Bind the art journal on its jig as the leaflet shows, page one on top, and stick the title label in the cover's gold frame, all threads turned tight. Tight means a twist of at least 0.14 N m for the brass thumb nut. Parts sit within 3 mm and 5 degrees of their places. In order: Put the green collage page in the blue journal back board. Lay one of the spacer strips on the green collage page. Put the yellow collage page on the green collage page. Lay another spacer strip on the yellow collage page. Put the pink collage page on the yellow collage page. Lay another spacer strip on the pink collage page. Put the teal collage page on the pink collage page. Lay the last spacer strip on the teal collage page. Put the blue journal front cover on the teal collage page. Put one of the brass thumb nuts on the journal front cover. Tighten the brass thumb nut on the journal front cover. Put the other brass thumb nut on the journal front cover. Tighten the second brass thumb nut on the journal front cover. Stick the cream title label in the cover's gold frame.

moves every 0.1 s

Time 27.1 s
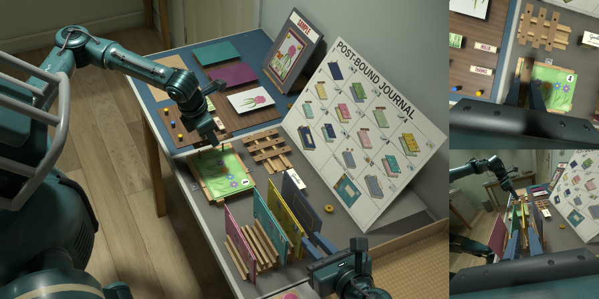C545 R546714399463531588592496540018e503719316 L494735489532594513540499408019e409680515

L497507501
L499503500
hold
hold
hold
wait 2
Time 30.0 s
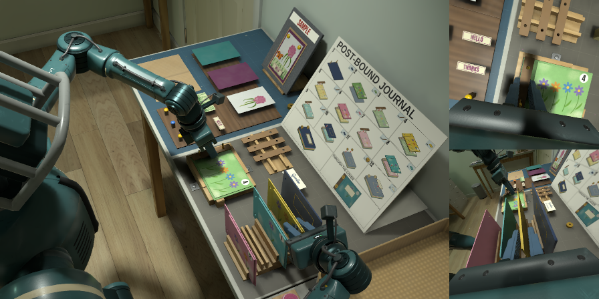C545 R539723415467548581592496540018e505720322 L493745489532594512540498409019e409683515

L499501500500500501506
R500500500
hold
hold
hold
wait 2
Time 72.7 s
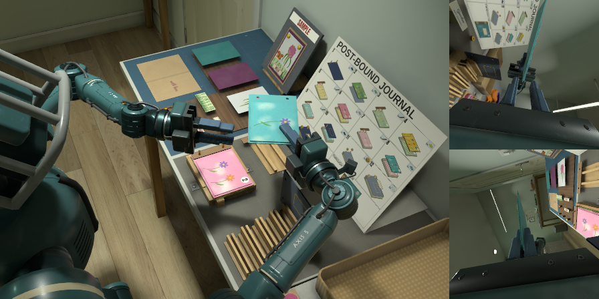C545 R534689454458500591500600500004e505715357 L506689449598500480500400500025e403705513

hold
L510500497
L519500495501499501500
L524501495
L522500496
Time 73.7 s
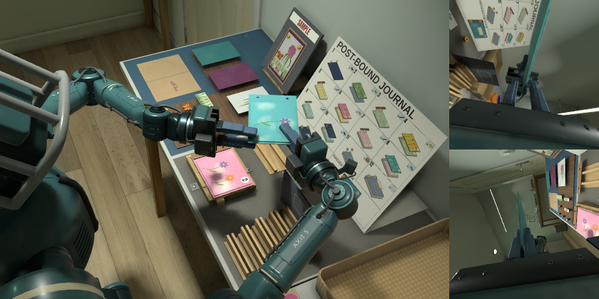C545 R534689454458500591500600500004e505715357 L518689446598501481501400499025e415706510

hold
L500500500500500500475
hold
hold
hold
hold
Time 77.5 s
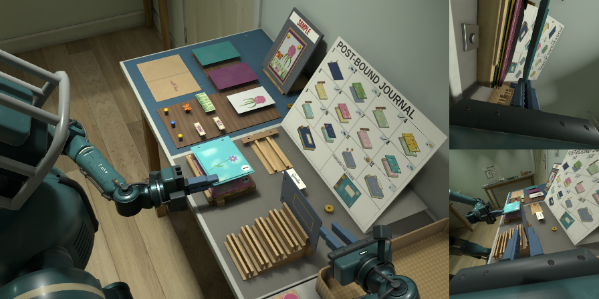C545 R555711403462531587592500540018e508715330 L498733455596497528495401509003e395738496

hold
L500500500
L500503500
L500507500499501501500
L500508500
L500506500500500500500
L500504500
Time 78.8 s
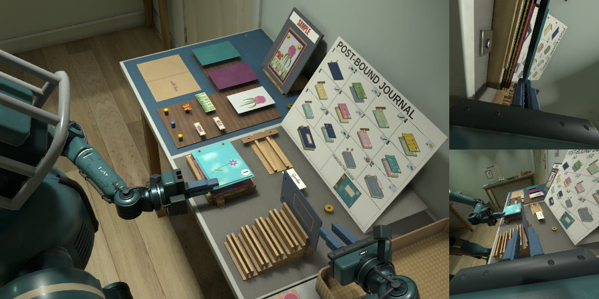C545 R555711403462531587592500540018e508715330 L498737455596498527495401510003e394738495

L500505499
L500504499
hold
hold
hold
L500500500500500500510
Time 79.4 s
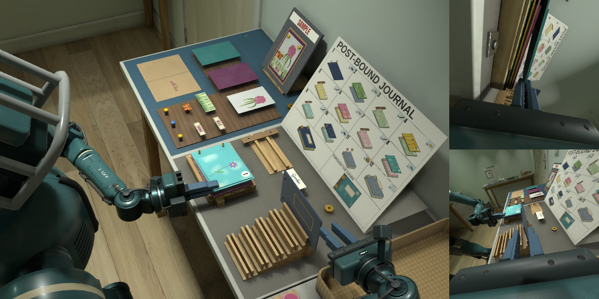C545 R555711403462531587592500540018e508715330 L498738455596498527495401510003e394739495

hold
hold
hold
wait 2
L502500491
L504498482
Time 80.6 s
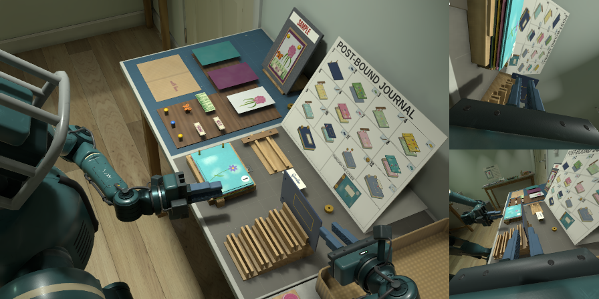C545 R555711403462531587592500540018e508715330 L500729447597502523500400505013e402739493

L510487510514516515500e504459535
L512493512515517516500e502453535
L512495513515517517500
L512497515515517518500
L512499519515516519500
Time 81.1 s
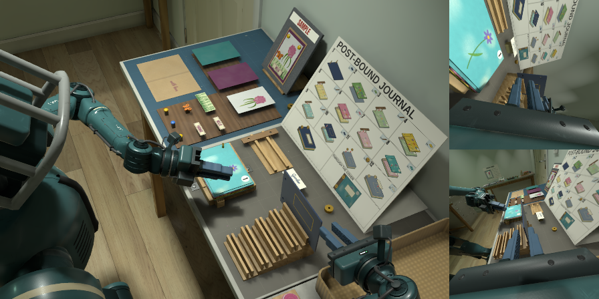C545 R555711403462531587592500540018e508715330 L505724452597525499524405478013e404715510

L513501527516515519500
L514505534517514520500
L515507540517512520500
L516508544517511520500
L516509546518511520500
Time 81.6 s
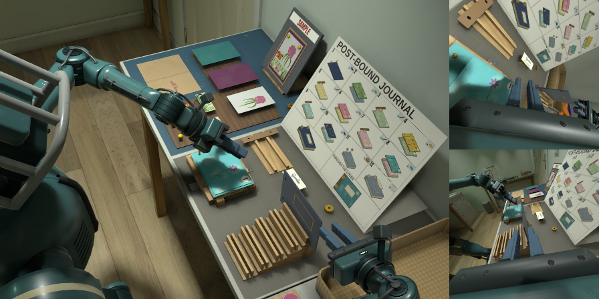C545 R555711403462531587592500540018e508715330 L514727471578562490545433441013e407692515

L515508546518511521500
L515508545518511521500
L515508546518511520500
L515508547518511520500
L515507547518511519500
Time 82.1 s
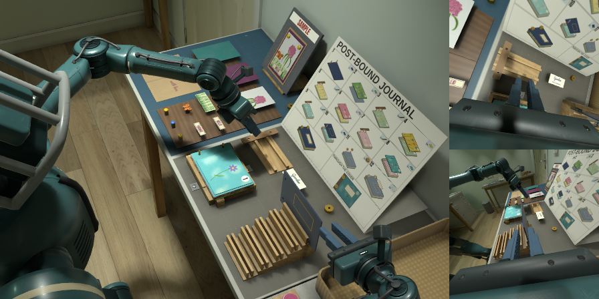C545 R555711403462531587592500540018e508715330 L523731496548588501548475416013e423684510

L513512541516509517500
L509520531512507513500
L505520519507504507500
L502516508
L500510502501500500500
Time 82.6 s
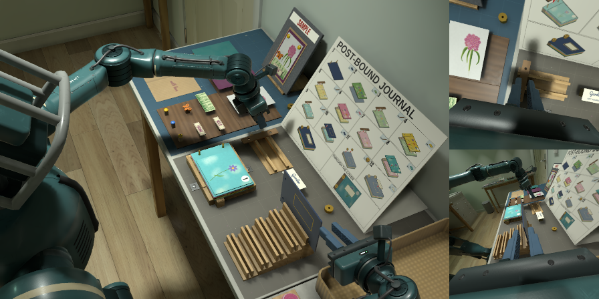C545 R555711403462531587592500540018e508715330 L527739510531594513540499408013e435685503

L500504500501500500500
hold
hold
hold
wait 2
L500508500500500500515
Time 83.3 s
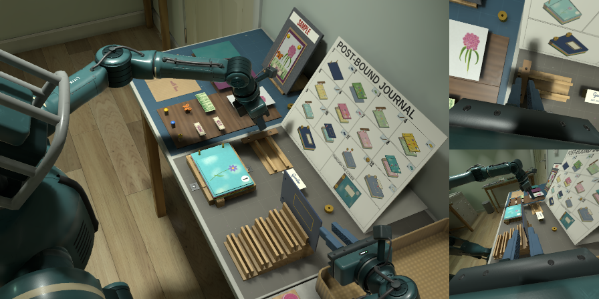C545 R555711403462531587592500540018e508715330 L527741510531594514540500408013e435685503

L501515500
L501519500500499500500
L500516500
L499513500
L499510500
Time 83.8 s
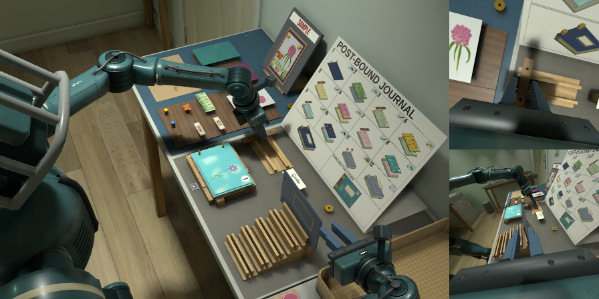C545 R555711403462531587592500540018e508715330 L527749510531594514541500409028e435689503

L500505500
hold
hold
L500500500500500500472
hold
hold
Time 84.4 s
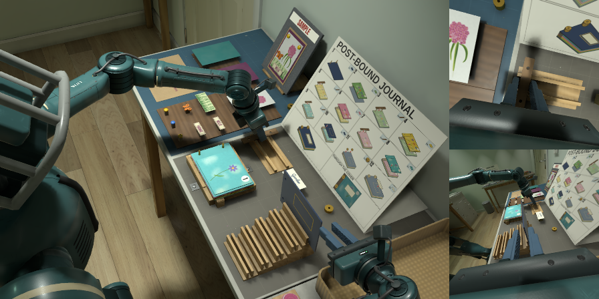C545 R555711403462531587592500540018e508715330 L527750510531594514541500409020e435690503

hold
hold
hold
L500488500e499491501
L498475499
L489468493
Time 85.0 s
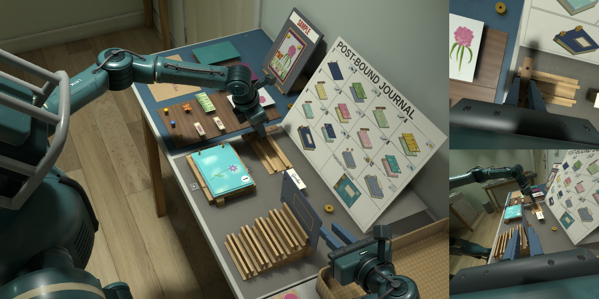C545 R555711403462531587592500540018e508715330 L527745510531594514541500409019e435686503

L477472485
L466482479499500500500
L459493475
L456499473499501501500e465496516
L455499472e468495513
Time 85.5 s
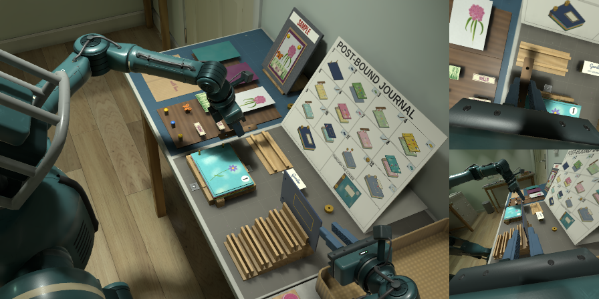C545 R555711403462531587592500540018e508715330 L511736500532594514541499409019e419682512

R500500500 L459500474498500501500e472498510
L465502477e478501507
L477507485499500501500e486501504
L489510493
L497507498
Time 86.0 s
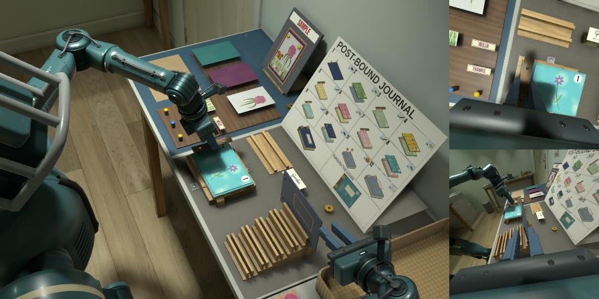C545 R555711403462531587592500540018e508715330 L494738489531594512540499408019e409682515

L499503499
hold
hold
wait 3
R496505508498500499500 L500502501
R492511517495500498500 L500504501501500499500
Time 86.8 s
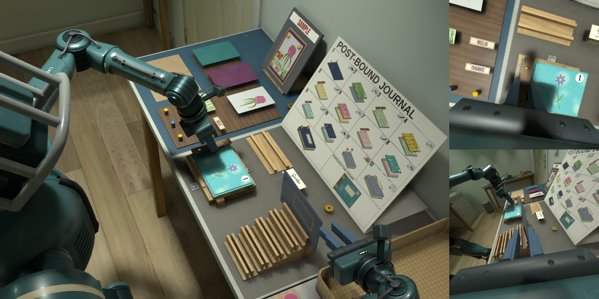C545 R555712404462532587592500540018e508715330 L494739489531594512540498408019e409682515

R490515523493500497500 L500505501
R489516523493500497500 L500504500
R490515522493500497500 L500503500
R490514521494500497500e496505511
R492510517496501497500 L500500500
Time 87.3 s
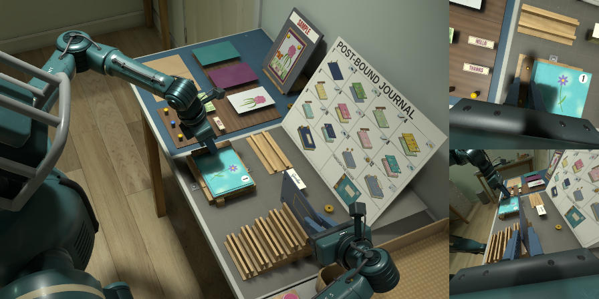C545 R549720416464545582592500540018e507718335 L494741489532594513540499408019e409683515

R495507511497501498500
R498504505
hold
hold
hold
L500501500
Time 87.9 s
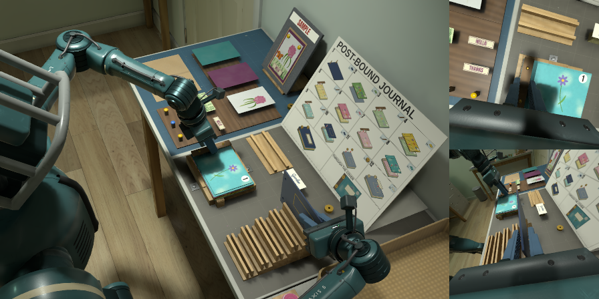C545 R548722419466547581592500539018e506719336 L494741489532594513540499408019e409682515

L500502500
L500503499
L500503499
hold
hold
R500500500500500500482 L499501500500500501510
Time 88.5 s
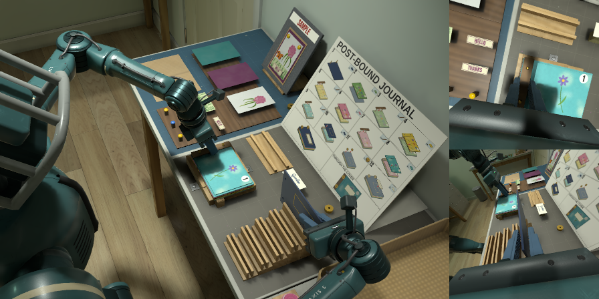C545 R548721419466547581592500539018e506719336 L494742489532594513540499408019e409683515

L499501500500500501506
hold
L501501500
hold
hold
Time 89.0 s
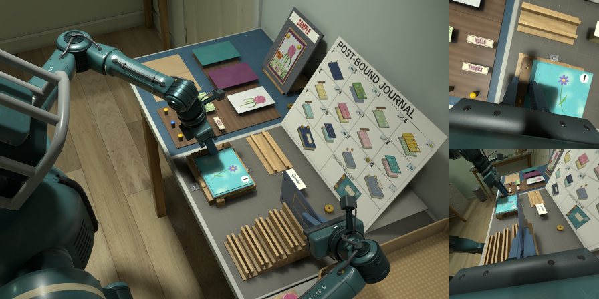C545 R548721419466547581592499539002e506719336 L493742489531594513540499408025e410683515

R500488500 L500490500
R500473502 L500478499499500499500
R497461508 L501468493495498495500
R493457516 L502465488490496491500
R490455521499500503500 L502471482485494487500
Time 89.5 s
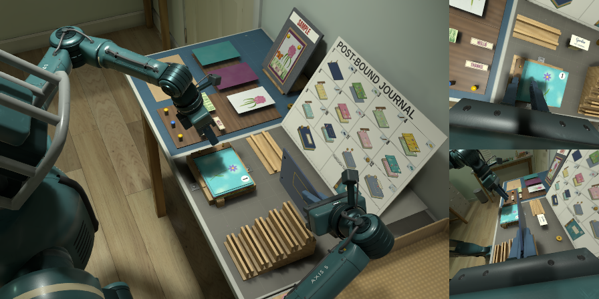C545 R546705424465547581592500539002e509712338 L494728485539592505543486411025e406680516

R489456524498501507500 L502478479482493484500
R489466524497503516500 L502482478481492484500
R490478523496505524500 L503482479481492484500
R492490519496507527500 L503482479481493484500
R493495517495507529500 L502481479481493483500
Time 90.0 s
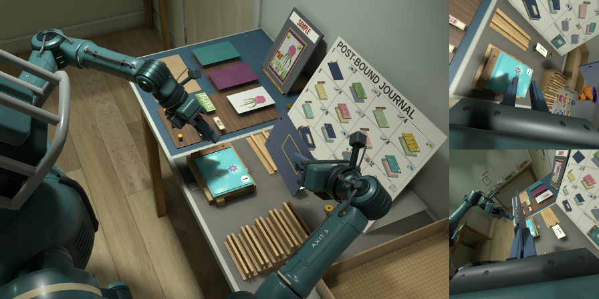C545 R541692435456538582588536530002e511704349 L495718474566573483544444430025e394683517

R493498515495507529500 L501480479481493483500
R494498515495507528500 L502481480482492484500
R494498515495507528500e495510512 L502480481482492484500
R494498515495506529500 L503480481481493484500
R494498516495506529500 L505478480481493483500
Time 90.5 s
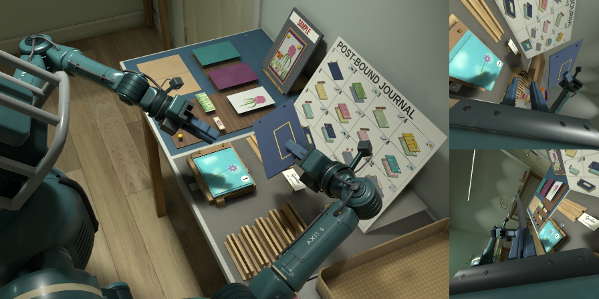C545 R537690444451520585559579515002e508708355 L496707463587542474530414460025e385687517

R495498515495507528500 L507477478481493484500
R495498515495507528500 L511474476481493484500
R495497515495506528500 L515473476482492484500
R496498515495506527500 L517473478483493485500e533527494
R497499513496505524500 L516476482486494488500e532526492
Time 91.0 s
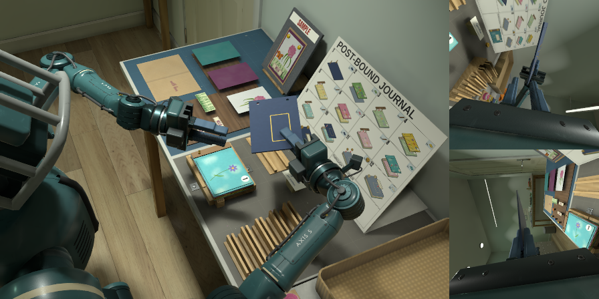C545 R535690452456504590514599502002e505714357 L503693451597508477507400493025e395699516

R498499509497504517500 L512483487491496491500e525520492
R499499505498502510500 L508490492494497495500e517515494
R499500502499501504500 Le508506497
L501498499499500499500
R500500500
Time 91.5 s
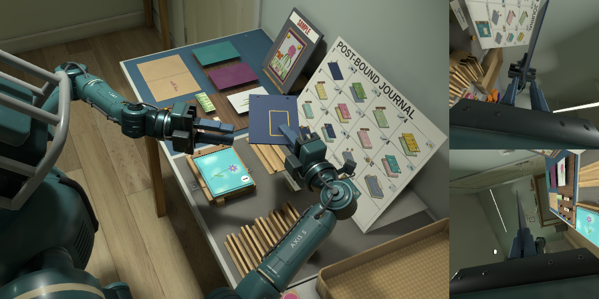C545 R534689454458500591500600500002e504717358 L506689448598500480500400501025e403705513

R500500500500500500500
hold
R500500500
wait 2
L509500497501499501500
L519500494502499501500
L524500493
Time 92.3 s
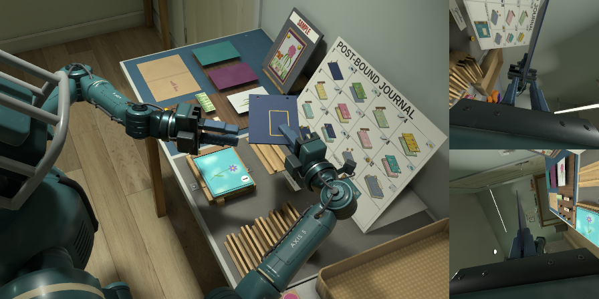C545 R534689454458500591500600500002e504717358 L510689447598501481501400499025e408705512

L523500495
L518500496
L512500497
L506499499
hold
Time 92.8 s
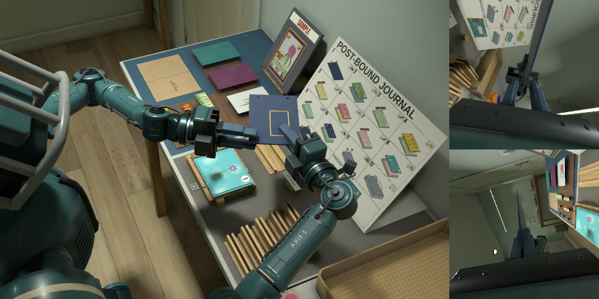C545 R534689454458500591500600500002e504717358 L518689445598501481501400499025e416706510

hold
hold
L500500500500499500475
hold
hold
hold
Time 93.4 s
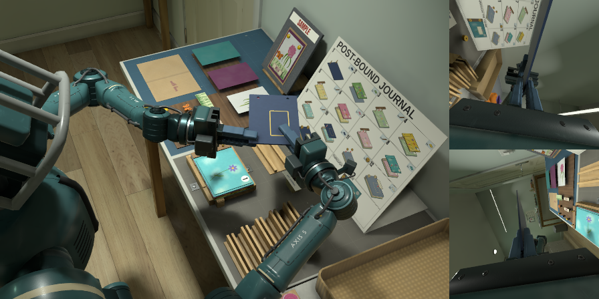C545 R534689454458500591500600500002e504717358 L518689445598501482501400499004e416707509

hold
hold
hold
hold
R500499500500500500516
hold
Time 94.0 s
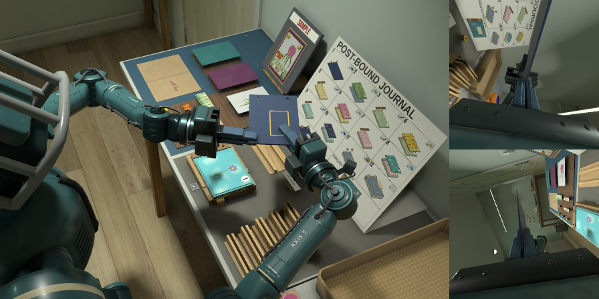C545 R534689454458500591500600500007e504717358 L518689445598501482501400499002e416707509

hold
hold
hold
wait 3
R506501487 L496500504
R512501472 L492501509
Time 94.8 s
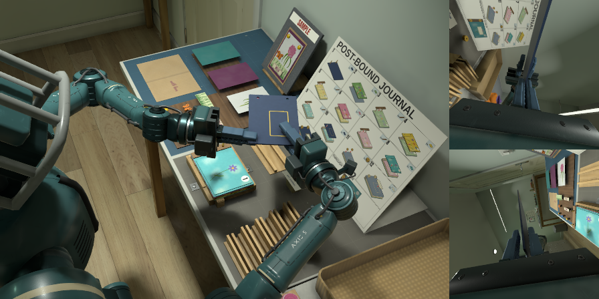C545 R534689454458500591500600500018e504717357 L518689445598501482501400499002e415706510

R516502456501500496500 L489504512500499500500
R516504448503499491500 L486509513499497500500
R508507447505497483500 L486517511499494499500
R499510451506496476500e498510472 L487524507498491499500
R494512455507496473500 L487529504497490499500
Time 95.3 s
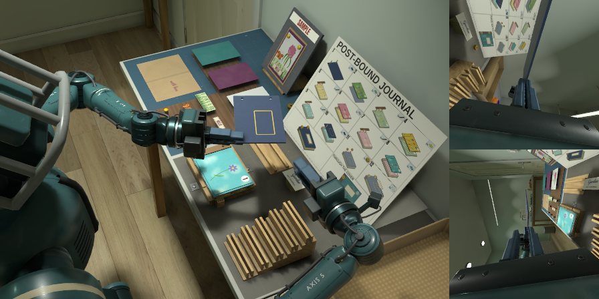C545 R540692426456505590523597506018e505720341 L511696452600500490500400501002e406711511

R493512457508496472500 L487531503497490499500
R493512456508495471500 L487533503498489499500
R493512457508495472500 L487532503498489499500e492525488
R493513457508496472500 L486532504497489499500e491524487
R493513457508496472500 L487531504497489499500e491524486
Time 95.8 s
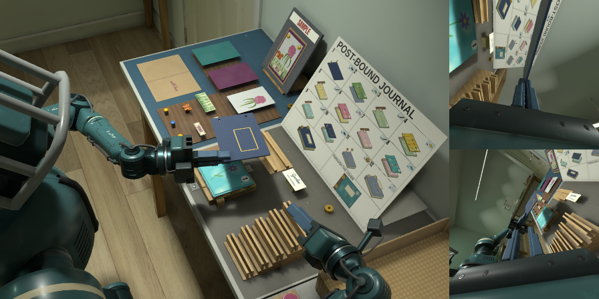C545 R537699403454516588567571522018e502726326 L504713454599499510498400506002e401726504

R494512456508495471500 L487531503497489499500e491523485
R494511458508495472500 L488528503498490499500
R494512458508496472500 L491526502499493499500
R494512458507496472500e485501465 L494523501499495500500
R495511460507496474500e485499465 L496519501499497500500
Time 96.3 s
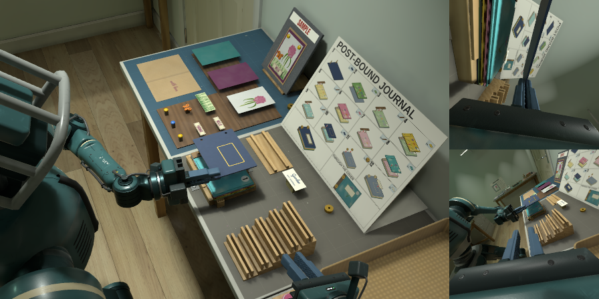C545 R534705380459527587591524535018e495729309 L498728455597498526496401509002e397735498

R496509465506496477500e486497470 L498515500500498500500
R497507476505497484500e489497477 L499511500500499500500
R498504485503498490500e493496484 L500506500
R499502494501499495500e497497492 L500503501
hold
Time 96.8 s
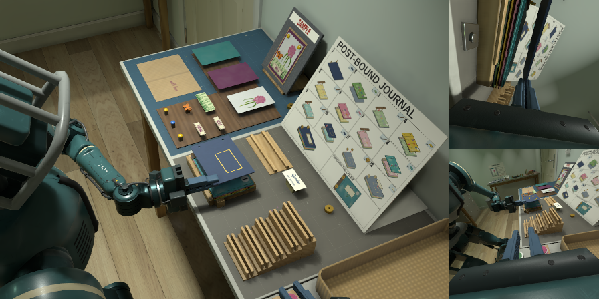C545 R532708368463531588592496540018e490727298 L498733455596498528495401510002e395737496

R500500500
hold
L501501500
L501503499
L500506498
L500507499
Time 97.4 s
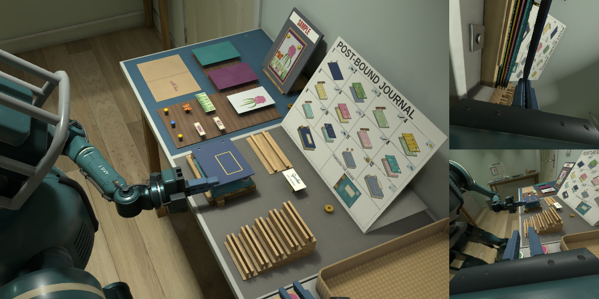C545 R532708368463531587591496540018e490727298 L498735455596498528495401510002e395738496

L500507500
hold
hold
L500500500
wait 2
L500501500
hold
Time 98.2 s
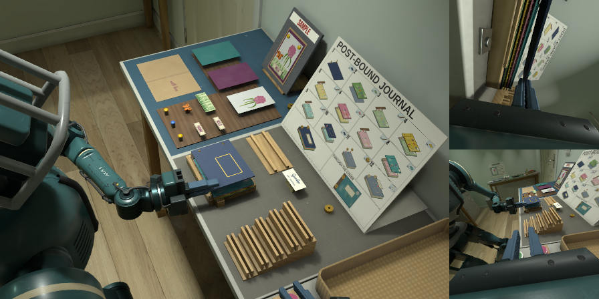C545 R532708368463531587591496540018e490727298 L498737455596498528495401510002e395738495

L500502500
L500502500
hold
hold
hold
L500500500500500500511
